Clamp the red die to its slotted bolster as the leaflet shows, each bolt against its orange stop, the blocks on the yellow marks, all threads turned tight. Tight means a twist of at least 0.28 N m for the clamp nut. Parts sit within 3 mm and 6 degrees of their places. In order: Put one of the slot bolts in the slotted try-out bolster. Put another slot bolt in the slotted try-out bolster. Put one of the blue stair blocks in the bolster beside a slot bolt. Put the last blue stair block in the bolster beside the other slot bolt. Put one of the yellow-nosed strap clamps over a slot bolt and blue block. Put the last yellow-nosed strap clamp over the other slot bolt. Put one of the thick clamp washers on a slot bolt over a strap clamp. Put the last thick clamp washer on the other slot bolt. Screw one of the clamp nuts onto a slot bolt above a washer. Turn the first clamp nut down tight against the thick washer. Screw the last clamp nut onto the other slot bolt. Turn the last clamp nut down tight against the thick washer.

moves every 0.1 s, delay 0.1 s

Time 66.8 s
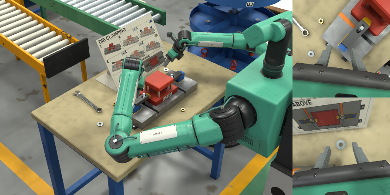C538 R527801713464589528560500580055e641753692 L479774605487594532599514500048e478757502

L482492480509472505500
R501499499500500500500 L481494479510472504500
L480496479510473504500
L481499480511475504500
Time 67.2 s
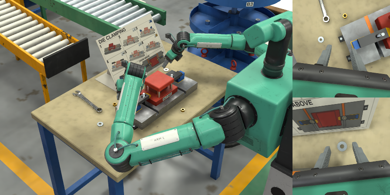C538 R527802713464589528560500580055e641753692 L471772597469588535591517538048e479758491

L482503480511478503500
L487505484508485502500
L492505490504492502500
L497503495502496501500
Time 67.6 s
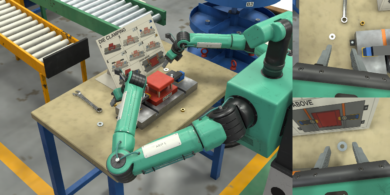C538 R527802713464589528560500580055e641753692 L465775590456582537578515561048e481760482

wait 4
L501499500
hold
L501499500
hold
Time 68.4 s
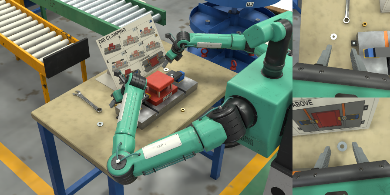C538 R527802713464589528560500580055e641753692 L465775590456582537578514561048e481760482

hold
R500505501
R498512502
R497517502
R497518501499500500500
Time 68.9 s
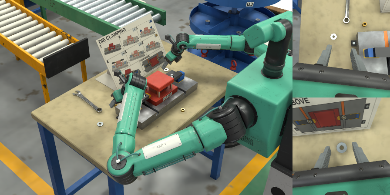C538 R526806714464589528560500580055e640755691 L465775590456582537578514561048e481760482

R498513501
R499506501500500500500
hold
R501500499
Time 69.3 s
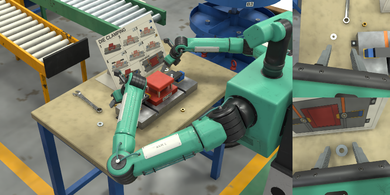C538 R525810714464589527560500580055e638757690 L465775590456582537578514561048e481760482

R501500499500500500460
R501500499500500500460
R500499499500500500460
R499499499500500500470
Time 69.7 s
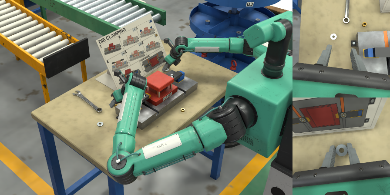C538 R525811714465589527560499580030e638757690 L465775590456582537578514561048e481760482

hold
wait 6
R502500500
hold
hold
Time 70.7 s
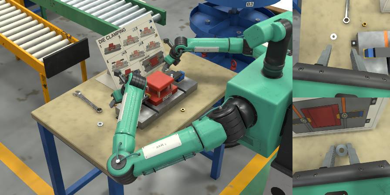C538 R525811714465589527560499580030e638757690 L465775590456582537578514561048e481760482

hold
R501496499
R501490498
R501477493500499500500
R502466486500497500500
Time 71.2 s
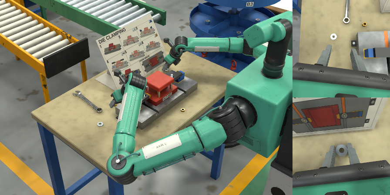C538 R525806713465589527560499580030e639755691 L465775590456582537578514561048e481760482

R503459474500496501500
R504458463500496501500
R505462455500495500500
R505468449500494500500
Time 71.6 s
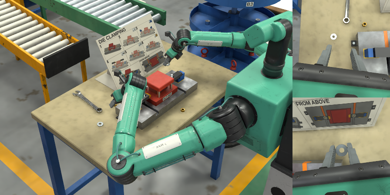C538 R527791701462589526556500583030e641750693 L465775590456582537578514561048e481760482

R505474445500494500500
R505480443500495500500e491493500
R505487444499496500500
R505494449499496500500
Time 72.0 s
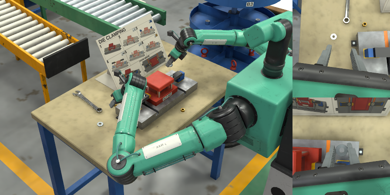C538 R529780675459589522548500588030e639747693 L465775590456582537578514561048e481760482

R504500462500497499500
R502503477500498499500
R501502489
hold
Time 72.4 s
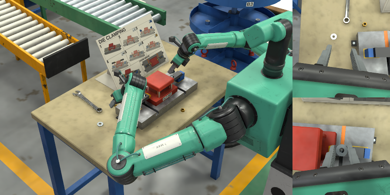C538 R530780664459589521545500589030e635748692 L465775590456582537578514561048e481760482

hold
hold
R501501500
R501503499
R501504499
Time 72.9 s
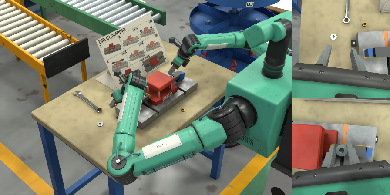C538 R530781663460589521545500589030e635748692 L465775590456582537578514561048e481760482

R501504499
R501504499
R501504499
R501503500
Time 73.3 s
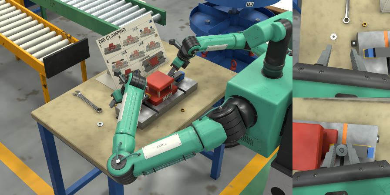C538 R530784663460589521545500589030e636750692 L465775590456582537578514561048e481760482

R501502500
hold
hold
hold
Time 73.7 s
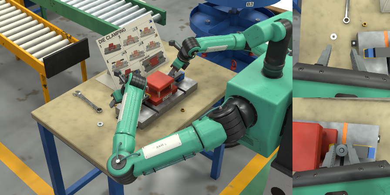C538 R530784663459589521545500589030e636750692 L465775590456582537578514561048e481760482

R501500499
R501502499
R501504500
R501505500
R502504500
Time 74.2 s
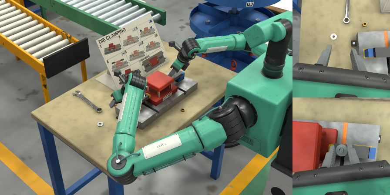C538 R530786663459589521545500589030e636751692 L465775590456582537578514561048e481760482

hold
R501500499
hold
hold
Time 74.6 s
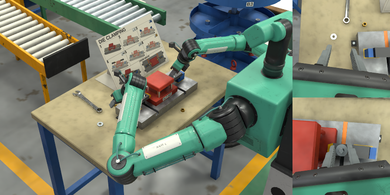C538 R530787663459589521545500589030e636751691 L465775590456582537578514561048e481760482

hold
R501499500500500500518 L495505501501499500507
R501498500 L488514502502497499500
R501495500 L478526504503492497500
R502491500 L470536506505488496500
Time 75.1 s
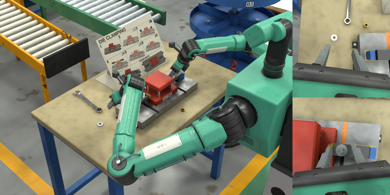C538 R530787663460589521545500589048e636751692 L461779590456582537575512564055e482763482

R506483505500502500500 L467541508506487496500
R513476512501504501500 L469541507506488496500
R523473523502506502500 L479532506504491497500
R532475532503509503500 L488520503503495499500
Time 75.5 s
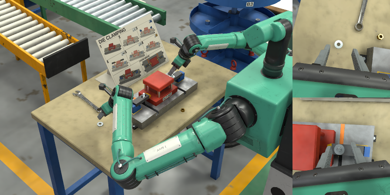C538 R534779667460588523549499587048e641747694 L447797593455582535563502578055e485770484

R538482539503511505500 L496508502
R541489542503512505500e549492503 L500502500
R539497540503511504500e546494500 L501499500500500500500
R534503535503509504500e541498497
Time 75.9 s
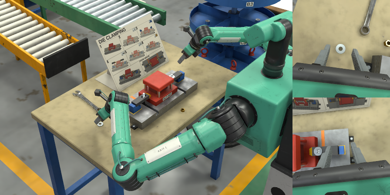C538 R549772684458584534563500578048e662743695 L445801594454582535561500579055e485771484

R524507525502506503500e531499497
R515506515501504502500e516500497
R507504506
hold
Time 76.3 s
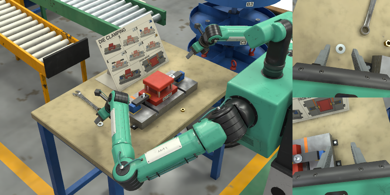C538 R559775694458582539569501573048e672743694 L445801594454582535561500579055e485771484

hold
hold
L500502500
L499507502
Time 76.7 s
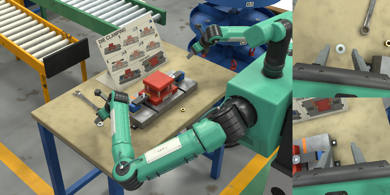C538 R559775694458582539569500572048e672743694 L444802594454582535561500579055e485771484

L497513503
L495516503
L496513503
L497510502
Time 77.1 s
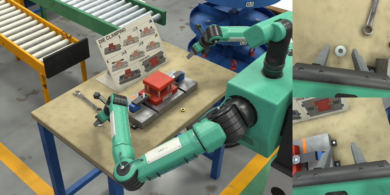C538 R558775694458582539569500572048e672743694 L443808596454582535561500579055e486774486

L499506501
L500503500
R501499500 L500501500
hold
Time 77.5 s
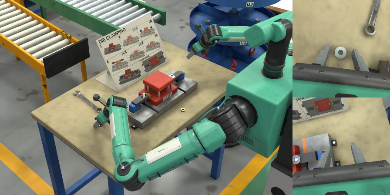C538 R559775694458582539569500572048e672743694 L442810596454582535561500579055e487775486

hold
L500500499500500500460
L500500499501500500460
L500500499501500500460
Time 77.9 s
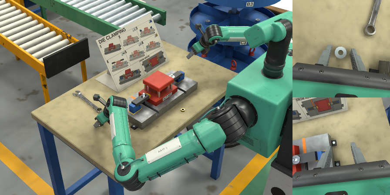C538 R559775695458582539569500572048e672743694 L442810596454581536561500579030e487774486

L501500500500500500470
hold
hold
hold
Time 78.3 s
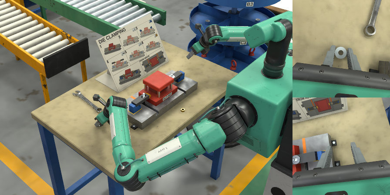C538 R559775695458582539569500572048e672743694 L442810596454581535561500579029e487775486

L502497500
L503492501
L509482503500501500500
L517473507500503500500
L526466512500505500500
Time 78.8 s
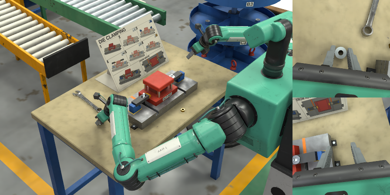C538 R558775695458582539569500572048e672743694 L445805598454582536562500579029e486773488

R501499499 L535463516500507500500
L540465518500508500500
L544467520500509500500
L545469521500509500500
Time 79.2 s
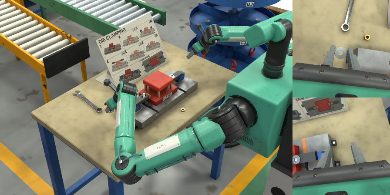C538 R559775695458582539569500572048e672743694 L460790606459581541570500572029e483771495

L546472521500508500500
L548477522499508500500
L548482522499509500500
L544491521500508500500
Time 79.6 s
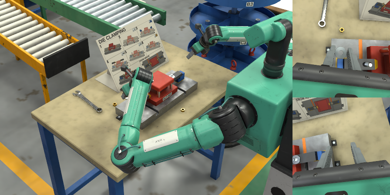C538 R559775695458582539569500572048e672743694 L483778617465582546580501561029e483770509

L538500517500506500500
L526505511500504500500
L515507506501503500500
L507505502
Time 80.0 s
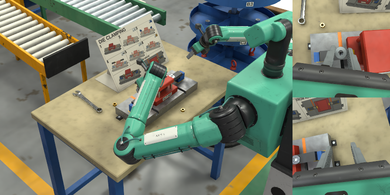C538 R559775695458582539569500572048e672743694 L494779623467582548583501555029e485772516

hold
hold
hold
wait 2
L499499498
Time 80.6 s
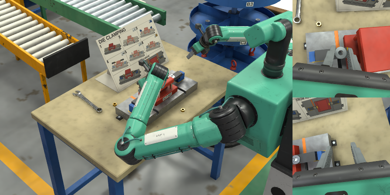C538 R559775695458582539569500572048e672743694 L495780624468581549584500555029e485772516

hold
hold
hold
L501501499
L501502499
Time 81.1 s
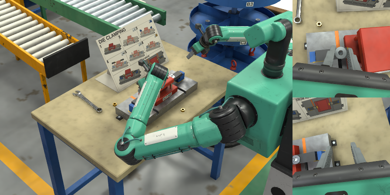C538 R559775695458582539569500572048e672743694 L495780623468581549584500555029e485772516

L501504499
L500505499500500499500
L500505499
L500503499
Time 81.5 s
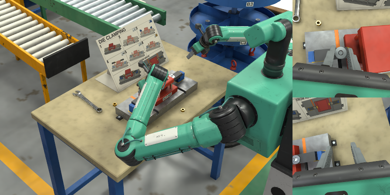C538 R559775695458582539569500572048e672743694 L495783623469582548584500555029e485773515

L501502499
L501501499
hold
hold
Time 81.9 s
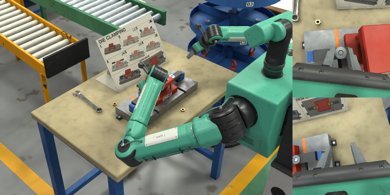C538 R559775695458582539569500572048e672743694 L495784624469582548584500555029e485774515

L500501499
L500503499
L500504498
L501504498
L501503499
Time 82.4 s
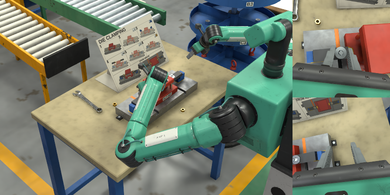C538 R559775695458582539569500572048e672743694 L495786623469582548584500555029e486775514

L501502499
hold
hold
L500499499
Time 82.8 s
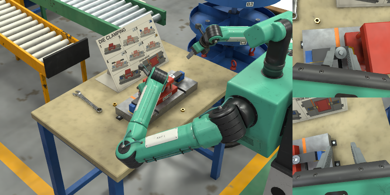C538 R559775695458582539569500572048e672743694 L495786623469582548584500555029e486775514

hold
L500499499500500500517
hold
hold
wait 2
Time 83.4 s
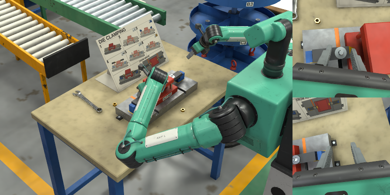C538 R559775695458582539569500572048e672743694 L495786623469582548584500555046e486775514

L500496499
L499492499500500500496
L494487501499498498500
L486486503497496495500
L475493506494492490500
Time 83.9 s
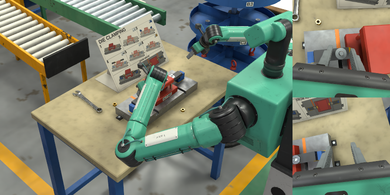C538 R559775695458582539569500572048e672743694 L492782624470584546582498557042e485772517

L466503508491487486500
L462511509489484485500
L461518509488483484500
L463522508487482485500
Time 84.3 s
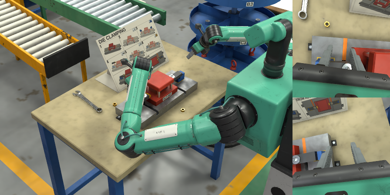C538 R559775695458582539569500572048e672743694 L476787628483595526566491575042e485769527

L464524508486482487500
L468526507487483489500
L472526506488485491500
L481521503492490495500
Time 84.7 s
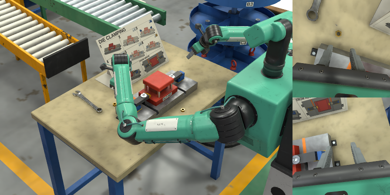C538 R559775695458582539569500572048e672743694 L463797631496600506546496589042e488763542

L489514501495494498500
L494507499
hold
hold
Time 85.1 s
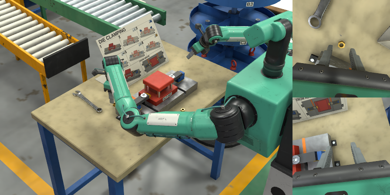C538 R559775695458582539569500572048e672743694 L458802632500600499539500592042e489762546

hold
L501505499
L501512499500499499500
L500516499
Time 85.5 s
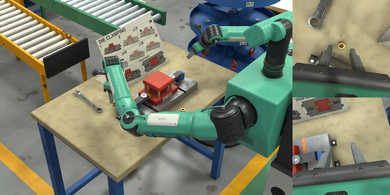C538 R559775695458582539569501572048e672743694 L458804632500600500539500592042e490763546

L500516500
L501512499501500500500
L501507498
L500502498
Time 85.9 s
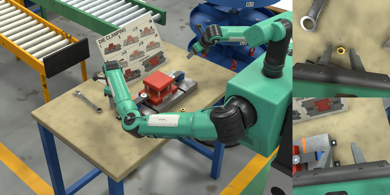C538 R559775695458582539569501572048e672743694 L458811632501600500538500593042e491766545

hold
hold
L500499499500500500460
L500499499500500500460
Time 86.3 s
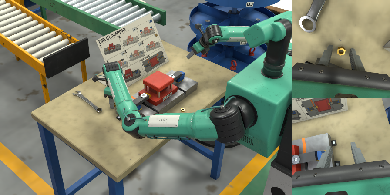C538 R559775695458582539569500572048e672743694 L458811632501600500538500593028e491765546

L500499499500500500461
hold
L501499498
hold
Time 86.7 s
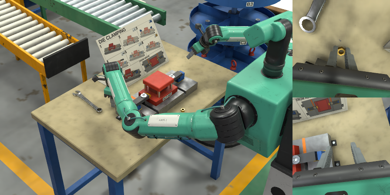C538 R559775695458582539569501572048e672743694 L458811633501600500538500593018e491765546

hold
hold
L500495499
L502488498500498500500
L507475497500493500500
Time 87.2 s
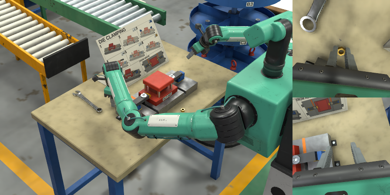C538 R559775695458582539569501572048e672743694 L459808632501600500535500594018e490765545

L513463495500488500500
L524455491500482500500e492490494
L534454488500478500500e486481488
L543459485499475500500e483473484
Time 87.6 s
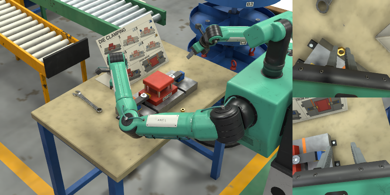C538 R559775695458582539569501572048e672743694 L468791630500600501512499599018e486760541

L549467483499474499500e484471485
L552478483500476499500e487475487
L550487484499479499500e489475488
L537496488499485499500e493480494
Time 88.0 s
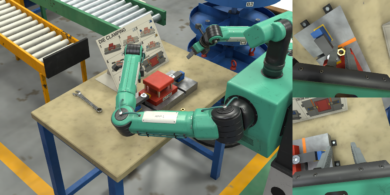C538 R559775695458582539569501572048e672743694 L492781623499600500474500597018e480749534

L523501492500491499500e496486497
L511502495500496499500e498493498
hold
hold
